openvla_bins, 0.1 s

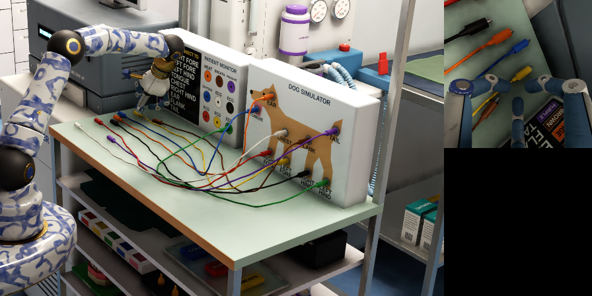R -239 -125 2254, -39 64 67, 38 -55 74, 22, tips 0 -19 133, 16 9 133, -17 10 133. Base. Camera 842, 5 -91 -40

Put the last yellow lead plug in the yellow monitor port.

127 128 129 128 127 126 41 128 128 128 128 128 128 128 128 128 128 128 128
